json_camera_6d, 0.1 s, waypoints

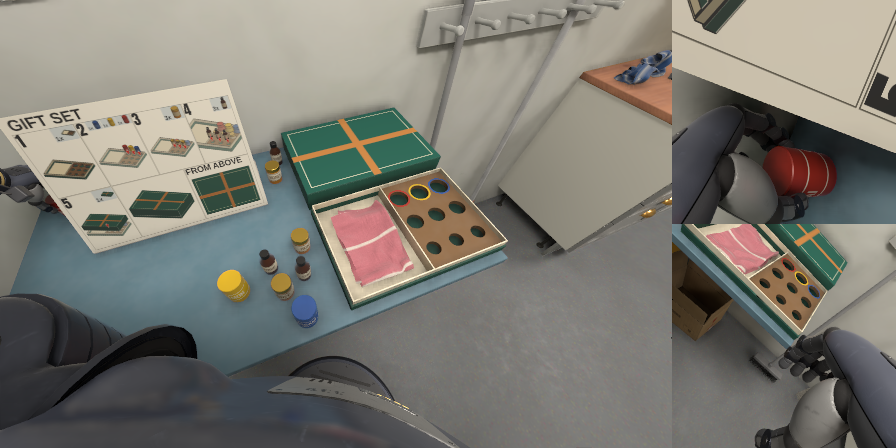R 480 172 302, 0 57 82, -51 -70 49, 66, tips 15 6 125, 21 87 126, 4 87 125, -13 87 122, -28 89 109. L -717 -62 647, -27 52 81, -15 81 -57, 41, tips 15 -18 124, 24 -74 125, 6 -73 125, -10 -41 57, -22 -41 52. Base. Head 14 55. Camera 550, 0 -57 -82
{"right": {"position": [0.480, 0.172, 0.302], "rotation": [-0.858, 0.422, -0.294, -0.514, -0.704, 0.490], "gripper": 0.066, "thumb": [0.015, 0.006, 0.125], "index": [0.021, 0.087, 0.126], "middle": [0.004, 0.087, 0.125], "ring": [-0.013, 0.087, 0.122], "little": [-0.028, 0.089, 0.109]}, "left": {"position": [-0.717, -0.062, 0.647], "rotation": [0.951, 0.275, 0.141, -0.150, 0.809, -0.568], "gripper": 0.041, "thumb": [0.015, -0.018, 0.124], "index": [0.024, -0.074, 0.125], "middle": [0.006, -0.073, 0.125], "ring": [-0.010, -0.041, 0.057], "little": [-0.022, -0.041, 0.052]}, "base": [0.000, 0.000, 0.000], "head": [0.246, 0.960]}

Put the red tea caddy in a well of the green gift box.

{"right": {"position": [0.480, 0.172, 0.302], "rotation": [-0.858, 0.422, -0.294, -0.514, -0.704, 0.490], "gripper": 0.065, "thumb": [0.015, 0.007, 0.125], "index": [0.021, 0.087, 0.126], "middle": [0.004, 0.087, 0.125], "ring": [-0.013, 0.087, 0.122], "little": [-0.028, 0.089, 0.109]}, "left": {"position": [-0.718, -0.074, 0.626], "rotation": [0.951, 0.276, 0.141, -0.150, 0.808, -0.570], "gripper": 0.027, "thumb": [0.017, -0.040, 0.119], "index": [0.023, -0.063, 0.123], "middle": [0.006, -0.063, 0.122], "ring": [-0.011, -0.042, 0.056], "little": [-0.022, -0.041, 0.051]}, "base": [0.001, 0.000, 0.001], "head": [0.237, 0.955]}
